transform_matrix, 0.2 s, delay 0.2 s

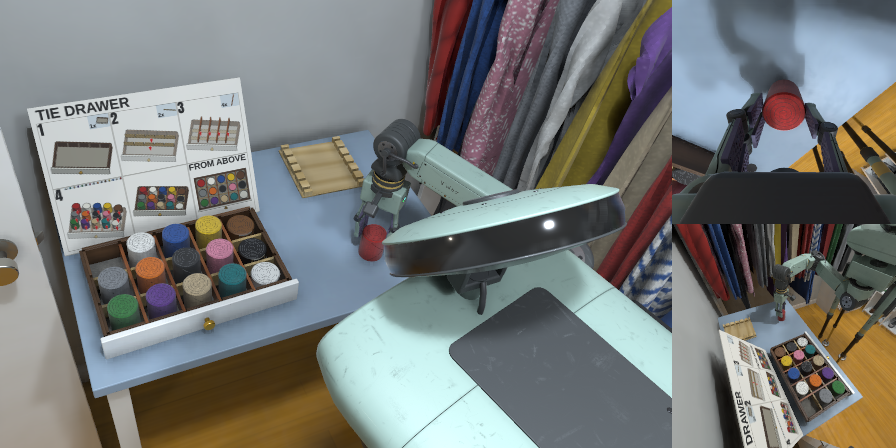R 543 -273 69, 0 0 -100, -91 -41 0, 52. Base. Camera -74 469 1056, 49 -50 -72, -61 -78 12
matrix: 0.411 -0.912 0.002 0.543 -0.912 -0.411 0.001 -0.273 0.000 -0.002 -1.000 0.069; gripper: 0.052
base: 0.000 0.000 0.000

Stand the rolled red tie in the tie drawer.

matrix: 0.410 -0.912 0.002 0.543 -0.912 -0.410 0.000 -0.273 0.001 -0.002 -1.000 0.095; gripper: 0.044
